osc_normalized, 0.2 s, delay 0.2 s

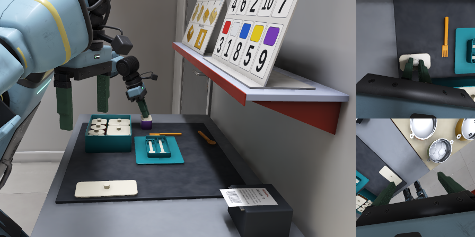R 309 -333 1140, -1 0 -100, -45 -90 0, 110. L 469 399 916, 36 -8 -93, -25 -97 -1, 15. Base. Camera 375 -954 1330, 16 94 -30, 99 -15 5

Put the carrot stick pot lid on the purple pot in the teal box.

[0.000, 0.000, 0.000, 0.000, 0.000, 0.000, -1.00, -0.026, -0.060, 0.158, 0.001, 0.005, -0.107, 1.00, 0.000, 0.000, 0.000]
